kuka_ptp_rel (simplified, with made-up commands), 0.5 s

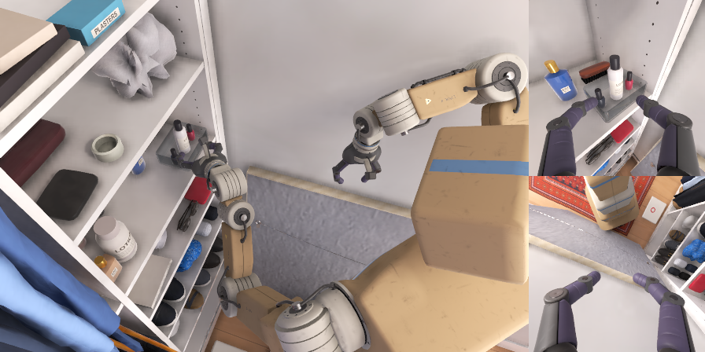R joints 131 0 -106 97 -71 37 121, 337 -60 1248, 2 -3 -100, 39 92 -2, 48, tips 0 -32 146, 0 32 146. L joints 35 12 -15 109 13 -76 99, 610 295 1266, 91 10 -39, 11 -99 1, 57, tips 0 37 146, 0 -36 147. Torso joints 681. Camera -61 409 2033, 53 -26 -81, -44 -90 0

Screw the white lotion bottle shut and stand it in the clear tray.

R: GRIP(48.0)
L: PTP_REL {A1 0.07, A2 0.12, A3 0.08, A4 2.89, A5 0.36, A6 -4.45, A7 -0.36}
L: GRIP(56.8)
